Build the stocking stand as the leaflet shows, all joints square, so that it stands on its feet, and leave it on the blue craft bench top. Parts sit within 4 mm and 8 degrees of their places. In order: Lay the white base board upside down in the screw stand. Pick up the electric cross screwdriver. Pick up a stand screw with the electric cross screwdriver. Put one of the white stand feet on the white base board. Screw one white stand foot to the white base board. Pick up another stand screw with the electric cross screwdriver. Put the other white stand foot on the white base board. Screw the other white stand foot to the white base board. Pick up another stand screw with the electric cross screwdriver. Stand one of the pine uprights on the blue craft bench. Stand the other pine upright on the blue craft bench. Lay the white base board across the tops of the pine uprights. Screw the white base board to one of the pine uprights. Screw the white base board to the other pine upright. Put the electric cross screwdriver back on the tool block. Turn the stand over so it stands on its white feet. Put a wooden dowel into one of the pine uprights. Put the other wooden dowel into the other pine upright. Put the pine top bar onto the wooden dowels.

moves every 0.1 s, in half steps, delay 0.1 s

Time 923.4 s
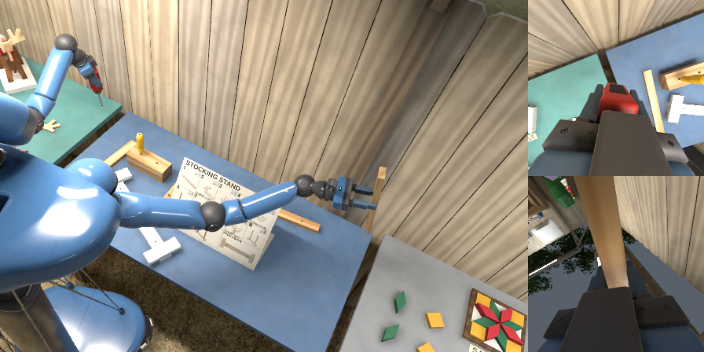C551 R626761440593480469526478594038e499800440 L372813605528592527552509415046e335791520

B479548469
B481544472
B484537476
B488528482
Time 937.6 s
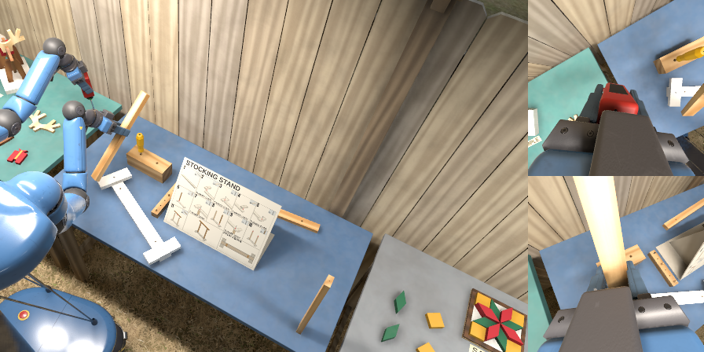C551 R415820553566565538562482423038e385832468 L367813597530592524543509410046e322791516

R574406451529524481500
R576410446528526482500
R577416441528526482500
R577420437526524484500
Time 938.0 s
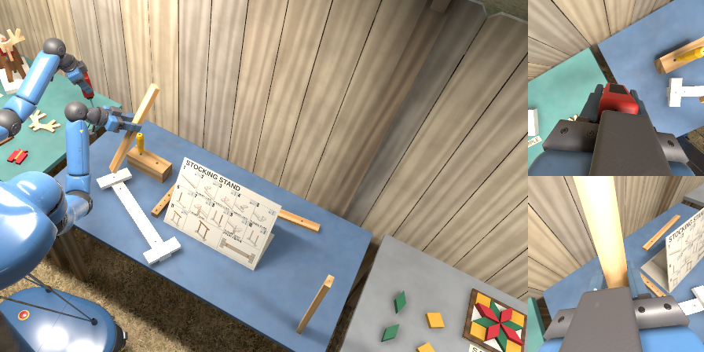C551 R431800542581547537545493411038e389833467 L367813597530592524543509410046e322791516

R577424430526524484500
R578428426526526482500
R577434424524526483500
R576438420522526484500
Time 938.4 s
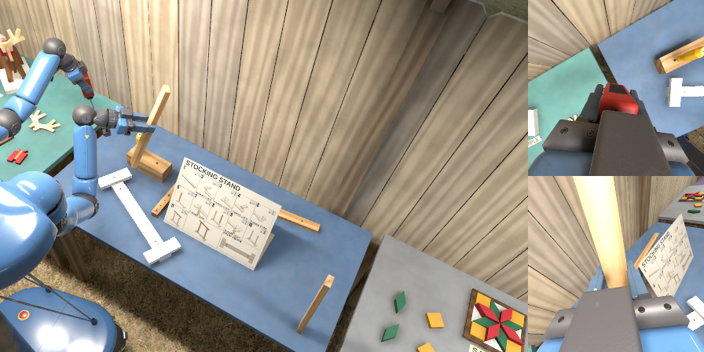C551 R449784526591530528527507404038e395834466 L367813597530592524543509410046e322792516

R574440416522526484500
R574444415519524483500
R572448411519526483500
R571452407517526481500
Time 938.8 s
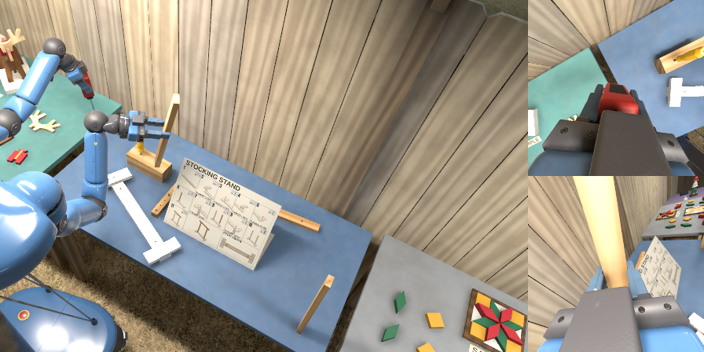C551 R465772508598514514510520403038e403834464 L367813597531592524543509410046e322792516

R570454405514526480500
R569458401514526480500
R568464399512524481500
R568470399508524480500
